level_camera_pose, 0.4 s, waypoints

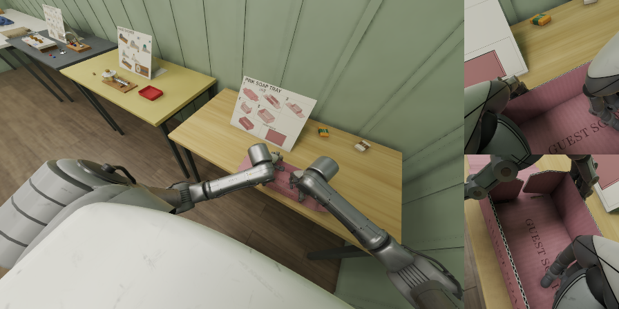R 294 692 282, 4 91 -41, -7 41 91, 45, tips 11 6 133, 16 87 134, 7 47 81, -10 43 72. L 203 676 370, 15 96 -25, -53 -13 -84, 104, tips 6 37 116, 25 -142 112, 6 -143 112, -11 -143 108. Base. Camera 1524, 0 81 59, 100 0 0
R573673320504591459493541591045t500500500i500500500m500500500r500500500 L551669343515596475447487416104t500500500i500500500m500500500r500500500 B500500500

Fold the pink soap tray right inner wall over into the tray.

R574675319504589455491546589051t500503501i502520501 L551669343515596476447487416104t500502498i500501500r500499501
